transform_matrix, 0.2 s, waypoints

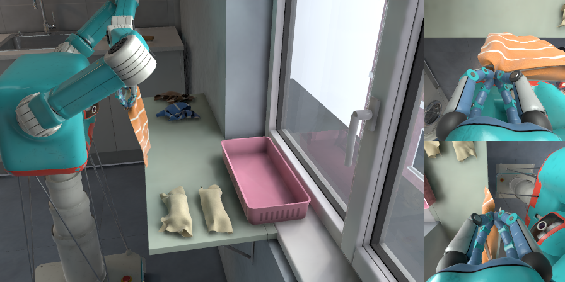R 268 -86 292, 0 -1 -100, -71 71 0, 2, tips 0 -7 124, 6 0 123, 0 8 124, -8 0 123. L 272 81 291, -1 1 -100, 71 -71 -1, 3, tips 0 8 122, 10 0 121, 0 -8 121, -7 0 122. Base. Camera 335 -1285 768, 15 87 -47, 98 -18 -1
right matrix: -0.706 -0.708 -0.004 0.268 -0.708 0.706 -0.009 -0.086 0.009 -0.003 -1.000 0.292; gripper: 0.002; thumb: 0.000 -0.007 0.124; index: 0.006 0.000 0.123; middle: 0.000 0.008 0.124; ring: -0.008 0.000 0.123
left matrix: 0.708 0.706 -0.013 0.272 0.706 -0.708 0.008 0.081 -0.004 -0.015 -1.000 0.291; gripper: 0.003; thumb: 0.000 0.008 0.122; index: 0.010 0.000 0.121; middle: 0.000 -0.008 0.121; ring: -0.007 0.000 0.122
base: 0.000 0.000 0.000

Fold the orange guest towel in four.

right matrix: -0.706 -0.709 -0.006 0.262 -0.708 0.706 -0.008 -0.087 0.010 -0.002 -1.000 0.236; gripper: 0.000; thumb: 0.000 0.017 0.107; index: -0.024 0.000 0.097; middle: 0.000 -0.023 0.098; ring: 0.024 0.000 0.098
left matrix: 0.709 0.705 -0.023 0.264 0.705 -0.709 0.006 0.082 -0.012 -0.020 -1.000 0.235; gripper: 0.000; thumb: 0.000 -0.013 0.107; index: -0.016 0.000 0.102; middle: 0.000 0.017 0.101; ring: 0.021 0.000 0.098
